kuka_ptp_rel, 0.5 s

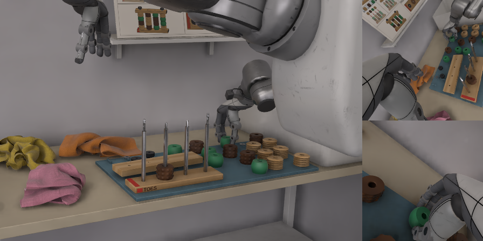R joints 62 45 -86 81 36 -46 77, 771 -212 833, 0 0 -100, 100 0 0, 34, tips 15 27 133, 25 76 135, 7 78 135, -11 44 68. L joints 88 89 -85 131 85 -44 27, 570 262 1130, 0 0 -100, -77 64 0, 104, tips 9 10 133, 25 -112 135, 6 -113 135, -11 -113 131. Torso joints 768. Base. Camera -527 632 1288, 86 -45 -25, -46 -89 3

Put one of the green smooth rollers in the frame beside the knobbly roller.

R: PTP_REL {A1 2.60, A2 2.26, A3 1.20, A4 12.89, A5 -1.05, A6 -10.26, A7 5.44}
R: GRIP(18.8)
R: SET_middle({middle_x 0.0, middle_y -1.2, middle_z 0.2})
R: SET_ring({ring_x 0.0, ring_y 1.1, ring_z -4.8})
L: PTP_REL {A1 -0.21, A2 -0.01, A3 -0.10, A4 0.05, A5 -0.32, A6 0.19, A7 0.10}
SET_torso({t1 1.8})
